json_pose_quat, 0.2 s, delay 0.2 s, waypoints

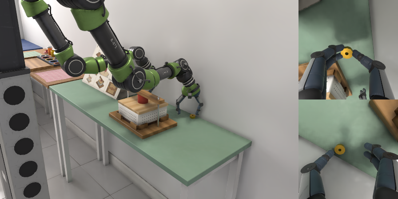R 659 -173 38, -3 3 -100, -68 73 4, 74, tips 0 -45 146, 12 46 147, -12 46 147. L 632 120 64, -3 1 -100, 92 -40 -3, 18, tips 0 17 144, 12 -18 146, -12 -19 146. Base. Camera -315 -993 631, 60 70 -39, 76 -65 1
{"right": {"position": [0.659, -0.173, 0.038], "rotation": [0.008, 0.367, -0.930, -0.017], "gripper": 0.074, "thumb": [0.000, -0.045, 0.146], "index": [0.012, 0.046, 0.147], "middle": [-0.012, 0.046, 0.147]}, "left": {"position": [0.632, 0.120, 0.064], "rotation": [0.013, -0.835, -0.550, 0.009], "gripper": 0.018, "thumb": [0.000, 0.017, 0.144], "index": [0.012, -0.018, 0.146], "middle": [-0.012, -0.019, 0.146]}, "base": [0.000, 0.000, 0.000]}

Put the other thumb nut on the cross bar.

{"right": {"position": [0.660, -0.174, 0.020], "rotation": [0.007, 0.366, -0.930, -0.016], "gripper": 0.084, "thumb": [0.000, -0.051, 0.146], "index": [0.012, 0.050, 0.147], "middle": [-0.012, 0.050, 0.147]}, "left": {"position": [0.632, 0.121, 0.063], "rotation": [0.012, -0.840, -0.543, 0.009], "gripper": 0.003, "thumb": [0.000, -0.010, 0.130], "index": [0.012, 0.007, 0.134], "middle": [-0.012, 0.008, 0.133]}}
